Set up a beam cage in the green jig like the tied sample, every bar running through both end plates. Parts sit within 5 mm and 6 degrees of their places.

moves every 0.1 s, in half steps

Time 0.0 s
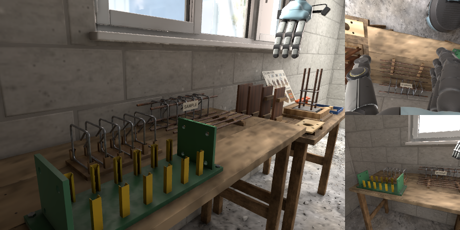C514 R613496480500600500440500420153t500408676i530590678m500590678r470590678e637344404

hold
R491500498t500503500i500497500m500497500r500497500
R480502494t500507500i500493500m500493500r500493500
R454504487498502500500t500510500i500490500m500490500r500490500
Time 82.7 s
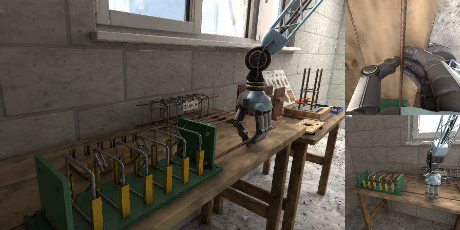C514 R573571452500600500571500430004t500484676i530511679m500511678r470512678e629407418

R483498489
R473498477
R464498467
R453498451
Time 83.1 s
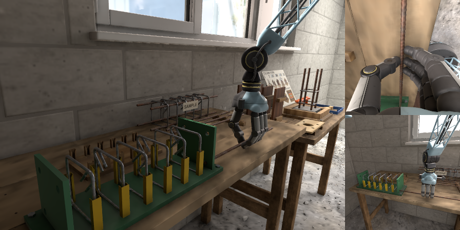C514 R567572447500600500571500430004t500484676i530511679m500511678r470512678e627407419

R442498439498500498500e475506516
R437498434495500497500e470514514
R437500436493500497500
R438500442491498496500
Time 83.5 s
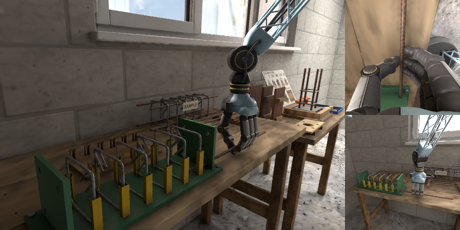C514 R555572434501600497571497430004t500484676i530511679m500511678r470512678e621408422

R441502443487498495500
R442502447484500493500e447516521
R446502448487500495500e456524515
R456500458489500496500
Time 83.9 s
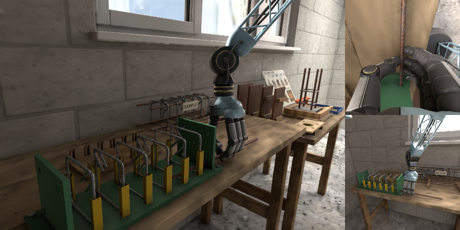C514 R543572422506599488571487431004t500484676i530511678m500511678r470512678e611412426

R469500472491500498500t500520491i500489496m500489496r500489496
R485504485t500507498i500496499m500496499r500496499
R495500495t500499500i500501500m500501500r500501500
R500498498500500500500
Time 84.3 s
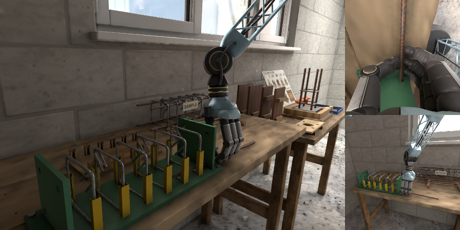C514 R540573420507599485571485432006t500483676i530512679m500512679r470513678e607414427

R500498500t500500499i500501499
R500498500t500500499m500501499r500501499
Rt500498499i500503499m500503499r500503499
Rt500493500i500508500m500509500r500507500
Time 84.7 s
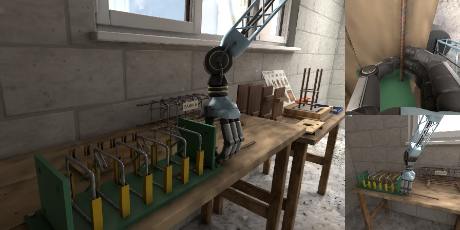C514 R540573420507599485571485432010t500481676i530514678m500514678r470515677e607413427

Rt500493500i500508500m500507500
Rt500496500
Rt500499500i500502500
Rt500502500
hold
Rt500501500
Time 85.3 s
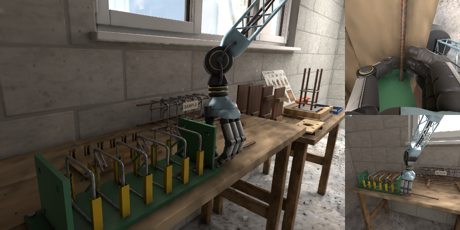C514 R540573420507599485571485432020t500477676i530521678m500521678r470520678e607413427

hold
R500500500
R505500505502500500500
R513502514504500501500
R528502527507500503500
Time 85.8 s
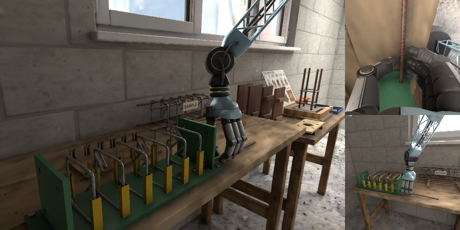C514 R542573422506599487571486431020t500477676i530521678m500521678r470520678e608413427

R541502538509500504500
R546502543511500504500
R544502542513500503500e536494486
R533502532511500502500
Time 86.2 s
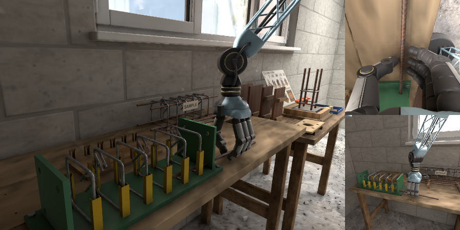C514 R551574430504600494572493430020t500477676i530521678m500521678r470520678e614411425

R521502520
R510500510
R503500503502500500500
hold
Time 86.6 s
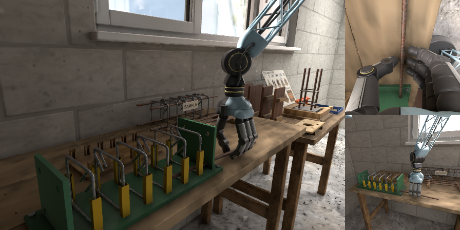C514 R553574432504600496572495431020t500477676i530521678m500521678r470520678e617410424

hold
R500502498t500502500i500498500m500498500r500498500
R500506498t500505500i500494500m500495500r500495500
hold
